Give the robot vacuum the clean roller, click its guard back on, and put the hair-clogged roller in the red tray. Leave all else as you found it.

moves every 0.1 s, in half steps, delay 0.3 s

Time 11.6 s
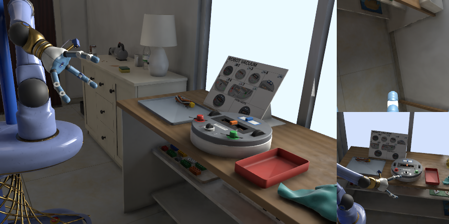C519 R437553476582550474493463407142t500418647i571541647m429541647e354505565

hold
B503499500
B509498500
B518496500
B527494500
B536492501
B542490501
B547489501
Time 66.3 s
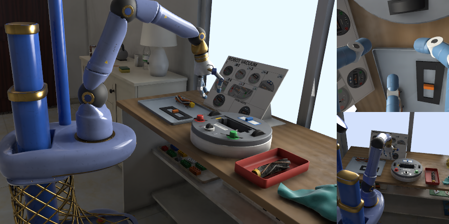C519 R544585583529595512404527511062t500461646i534519647m466519647e460501536

R454502619501472497500
R454512619499472496500
R453524617496472495500
R455540612493474494500
R458550607492476495500
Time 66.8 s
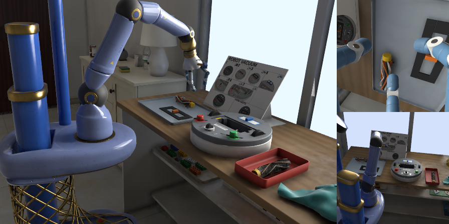C519 R533585611526595519405528489062t500461646i534519647m466519647e463503542

R462556596489478494500
R467554581487482494500
R475544561490486495500
R483532543494490496500
R492516523
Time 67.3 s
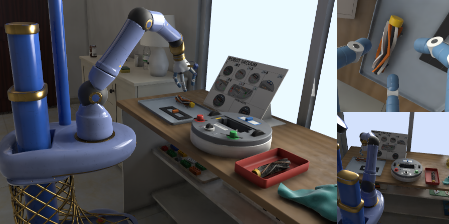C519 R521597642526595516412530463062t500461646i534519647m466519647e473515563

R497506508500498500500
hold
R500498500
R500502500
R505516502500498500500
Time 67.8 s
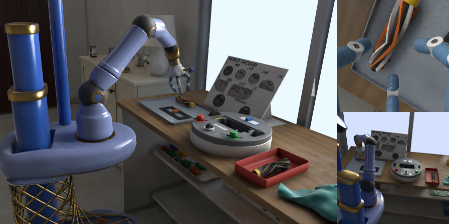C519 R518603650526596514415530457062t500461646i534519647m466519647e474518569

R512536504
R516552507500496500500
R517558506500494500500
R515552505
R511540502502496499500
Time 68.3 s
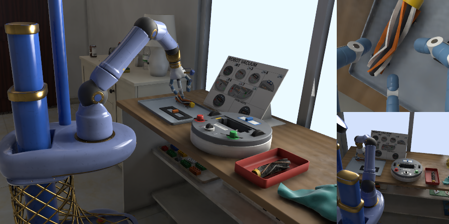C519 R520609651526596514416529455062t500461646i534519647m466519647e476522571

R505520502
hold
R500500500
hold
Rt500510500
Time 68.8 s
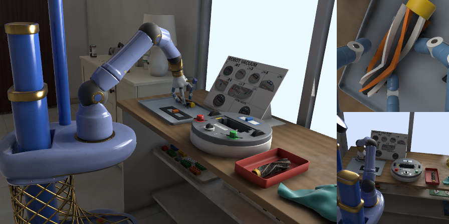C519 R522618652526595515417530453062t500461646i533519647m467520647e479525573

Rt500507503
Rt500507503
Rt500508502
Rt500511500
Rt500513499
Rt500514497
Rt500516496
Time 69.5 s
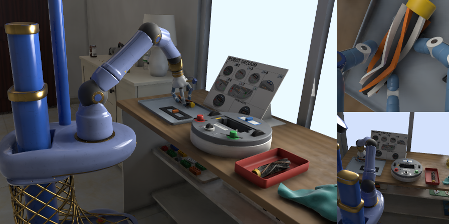C519 R522618652526595515417530453055t500470649i533519647m467520647e479525573

Rt500516496
Ri500497500m500496500
Rt500513496i500495500m500494500
hold
hold
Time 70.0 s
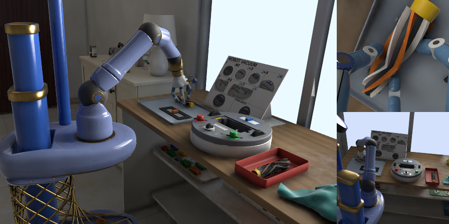C519 R523617652526595516417530453053t500477650i533523647m466523647e479525573

R499500498
R499494498
R498484501
R498472501
R500464500
R502460499
R500472500
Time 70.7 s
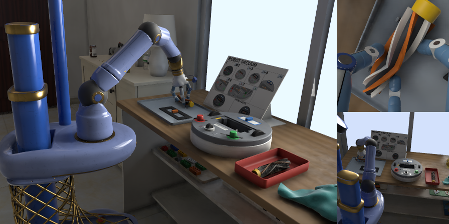C519 R522615652526595515417530453053t500478650i533524647m466524647e479525572

hold
hold
hold
R503474497500502500500
R505448490503508501500
R513426467510524505500
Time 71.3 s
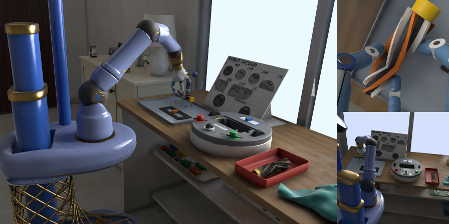C519 R522609652526595515417530453053t500478650i533524647m466524647e478523571

R521422444516542507500
R530424424521556511500
R534434416522562513500
R536446411523564515500
R534458412521566515500
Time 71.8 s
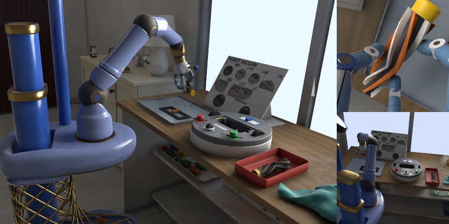C519 R525596646526595517410530469053t500479650i533524647m466524647e474516564

R534468412518566514500
R535478413516566513500
R535488413513566512500
R535494413513566512500
R533496414513566512500
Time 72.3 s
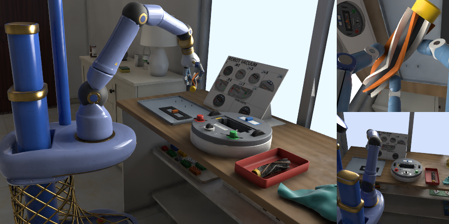C519 R533583623526594522406520529053t500479650i533524647m466524647e466506549

R533498414513566510500
R533500414512566508500
R535500413512566508500
R535500413512566508500
R533500414514566508500
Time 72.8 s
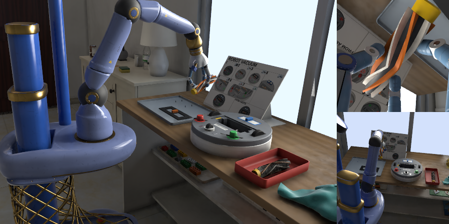C519 R542581601529594518438504578053t500479650i533524647m466524647e461502542

R533500414514566508500
R533500414513566510500
R536502415511566513500
R536504415510566515500
R535508418508564521500
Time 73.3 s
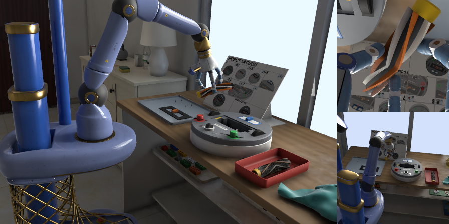C519 R551581578531594512493489599053t500479650i533524647m466524647e460502539

R535510418506564526500
R536514422504564526500
R535520424500562528500
R530536433498554527500
R525552443495544521500
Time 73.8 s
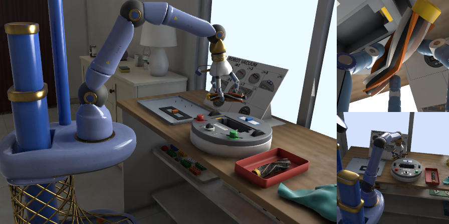C519 R560583554517598505557486581053t500479650i533524647m466524647e472508536

R514554464496528512500
R505548485
R499528498500502500500
hold
hold
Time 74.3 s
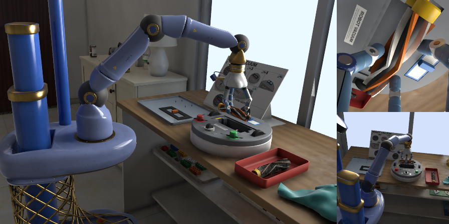C519 R566594540500600500585500553053t500479650i533524647m466524647e486518535

hold
hold
R502508499491500493500
R501518497483500489500
R500522500483500489500
R499520503488500492500
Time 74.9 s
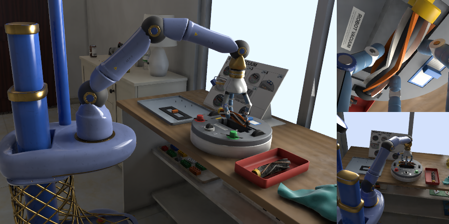C519 R565596540500600500585500553053t500479650i533524647m466524647e486518535

R495512508493500494500
R493504509497500499500
R495506504506500504500
R501510497512500508500
R503514497517500511500
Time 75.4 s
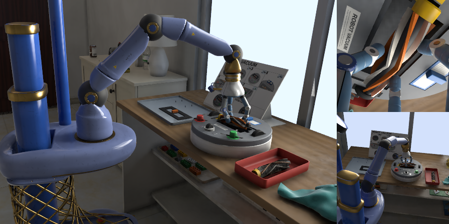C519 R565601540508599489585500553053t500479650i533524647m466524647e483516539

R503514497517500511500
R501508497514500508500
hold
hold
R499500503
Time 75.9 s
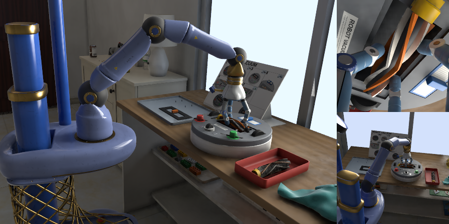C519 R565604540501600498585500553053t500479650i533524647m466524647e487519535

hold
R500502500497500499500t500507498i500496500m500496500
hold
R500506500
R499508498m501496500
R500512500
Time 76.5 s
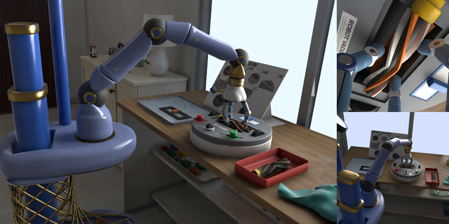C519 R566605540500600500585500553054t500479650i533524647m466524647e488520534

R500510500
R500506500
hold
hold
Rt500498499i504502500m496502500
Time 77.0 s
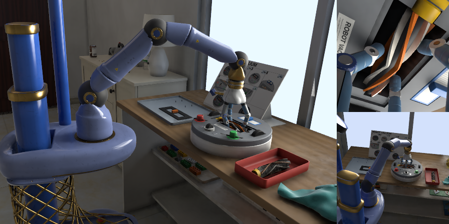C519 R566607540500600500585500553054t500478651i533524647m466524648e488520535

hold
hold
Rt500498499i504502500m496502500
Ri504502500m496502500
Rm497502500
Ri503503500
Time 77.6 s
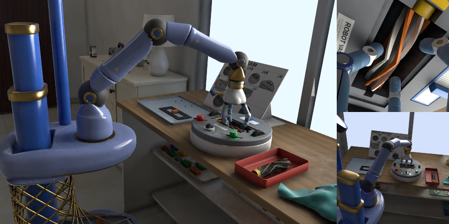C519 R566607540500600500585500553060t500477650i537526647m462526648e488520535

Rt500498499i503503500
Ri503504500m499502500
Rm498502500
Rt500496501i502504500m499502500
Rt500494501
R500496500
R500476500
R499450503499500498500t500494502i502503500m500501500
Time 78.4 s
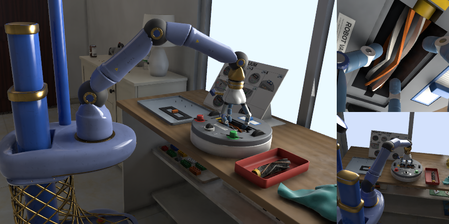C519 R566607540500600500585500553065t500476647i540527647m459528648e488520535

R490424513500500494500t500494501i502501500m500499500
R474414527502500489500t500498500i502498500m499498500
R450428554507500478500t500498499i501497499m498498499
R431454576509502469500t500498499m498498499
R419476589509502469500t500498499i501497499
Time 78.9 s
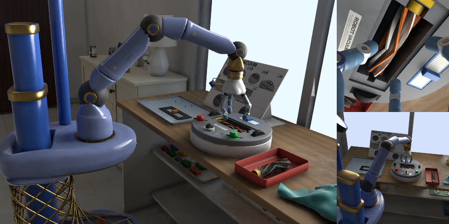C519 R563593542505600500585496553073t500468649i542529647m459528648e481514535

R418488592510500475500i501498500m499499500
R418494594509500486500t500498499
R417496597510500494500
R419498596509500501500t500498500
R421502595508500505500t500497500
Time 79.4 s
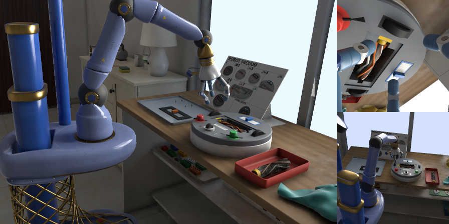C519 R545587565528596508581472551074t500466647i544525646m457526647e454499538

R422512592507500508500
R422522592504500511500
R423534590502500512500
R428544586501500513500
R436548578499498513500
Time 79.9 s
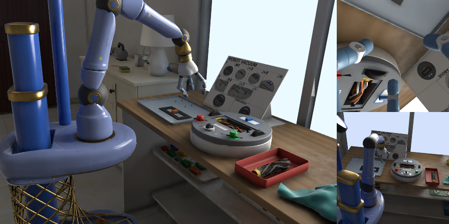C519 R526588588526596514582470549076t500463647i544525646m457526647e445497540

R445548569499498513500
R458538551500500511500
R469526536500500506500
R484514519501500504500
hold
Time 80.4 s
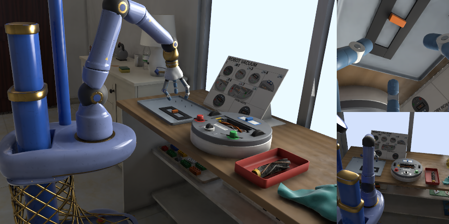C519 R509599608516598513585480549076t500462647i544525646m457526647e449499547

hold
hold
R503516503494500507500t500503500i497498500m502498500
R507532506487500511500t500506500i493496500m507495500
R510542509486500514500i490494500m510494500
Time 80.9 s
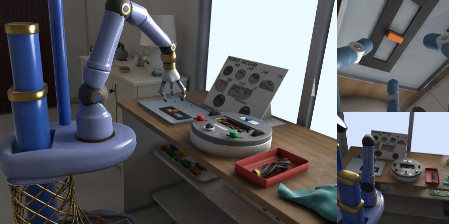C519 R506602611513598513585482549076t500462647i544525646m457526647e451500550

R507544508486500514500t500506500i490494500m510494500
R505544507489500511500t500505500i490494500m511494500
R505544507492500507500t500504500i490494500m511494500
R503538503495500504500t500503499i498499499m502499499
R502530499t500508498i492496498m508495497
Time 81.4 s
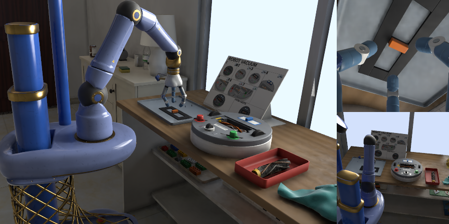C519 R508612613502600502587497550054t500470647i533519647m468519647e463507558

R500516500t500501500i497498500m503498500
Rt500499501
Rt500497501i501500501m499501501
Rt500498500i499499500m501500500
Rt500503500i498499500m503499500
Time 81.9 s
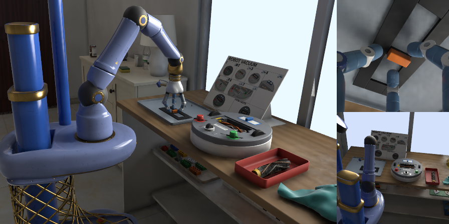C519 R508619613500600500587500550038t500476646i525514646m476514646e466510561

R499502498t500505500i496498500m504497500
R499504498500498500500m504497500
R500504500t500505500i496498500m504497500
Rt500505500i496498500m504498500
Rt500505500i496498500m504498500
Rt500505500i496498500m504498500
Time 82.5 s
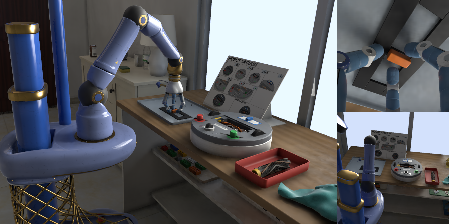C519 R508619613500600500586500551031t500478647i522512646m479512647e466510561

Rt500505500i496498500m504498500
Rt500505500i496498500m504497500
Rt500505500i496498500m504497500
Rt500505500i496498500m505497500
Rt500505500i496497500m505498500
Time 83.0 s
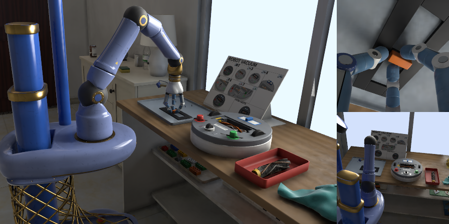C519 R508619613500600500586500551018t500485647i516510646m485509647e466510561

Rt500505500i501500500m501500500
Rt500501499i498499499m503499499
Rt500507496i490495495m510494494
Rt500512493i482490490m518490489
Rt500513492i481490489m519489488
R500496500
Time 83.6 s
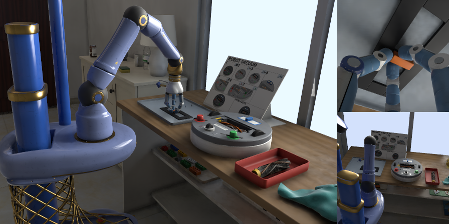C519 R508619613500600500586500551011t500491647i515509647m488507648e466510561

R500494500t500512493m519490488
R500490500t500512493i481490489
R500484500i481490488m520490487
R500474500t500513493i480490488
R502464499
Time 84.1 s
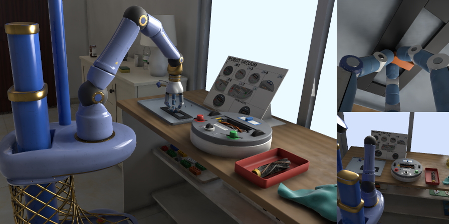C519 R508619613500600500586500551007t500493645i513507646m489505646e466510561

R502460499i480490487m521489486
R500474500t500513492i479490487
R498490501
R500498500
hold
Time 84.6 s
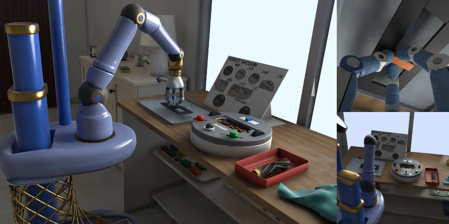C519 R508612613500600500586500551006t500493646i513507646m489505646e464508559

R500496500
R500474500
R504446494502500499500
R518422474505500492500
R533414453509500484500t500513493m522490486
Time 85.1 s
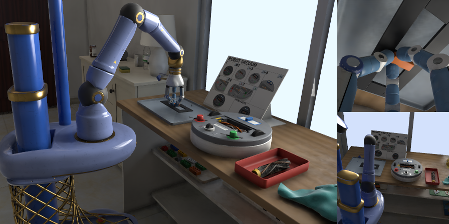C519 R508610613500600500586500551006t500493645i512507646m489505646e463507559

R549422427513498478500
R564436411515498473500
R572452399513498473500
R573466396508498477500
R577480395501500485500
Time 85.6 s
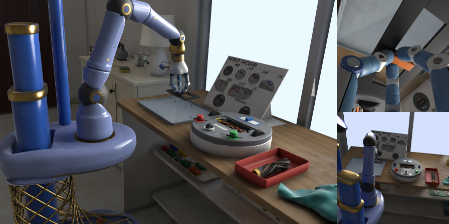C519 R516591602513599508585485551006t500493646i512507646m489505646e453501549

R579490394496500489500
R581496393493500492500
R579498394490498497500
R580500396490498506500
R582500395489500515500
